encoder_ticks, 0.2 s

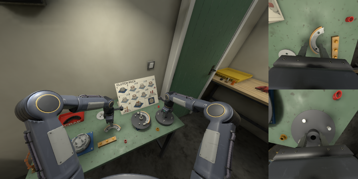R joints 15 52 24 72 -43 66 -28, 585 -237 44, 0 0 -100, 76 -65 0, 41. L joints 8 33 14 102 -35 53 -52, 465 207 71, 0 0 -100, -98 -19 0, 41. Torso joints 524. Base. Camera 62 5 703, 80 5 -59, 6 -100 0
2219,2639,2317,2870,1556,2798,1730,41,2136,2420,2204,3213,1648,2647,1460,41,524,0,0,2048

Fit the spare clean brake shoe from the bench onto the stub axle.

2219,2636,2320,2869,1558,2802,1728,31,2137,2420,2204,3213,1647,2646,1460,41,525,0,0,2048
